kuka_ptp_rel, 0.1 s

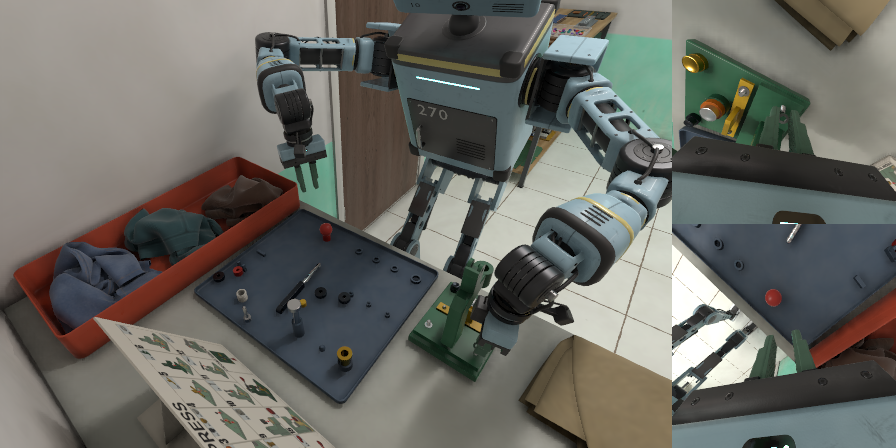R joints 127 45 -104 105 -80 76 0, 499 -196 160, 0 12 -99, 84 -53 -6, 23. L joints 110 42 -96 65 97 -76 -55, 620 334 68, 1 -12 -99, 97 22 -2, 14. Torso joints 411. Base. Camera 1079 383 701, -58 -50 -64, -62 78 -5

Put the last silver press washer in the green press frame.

L: PTP_REL {A1 -0.08, A2 0.01, A3 -0.01, A4 0.01, A5 -0.03, A6 0.09, A7 0.00}
L: GRIP(0.0)
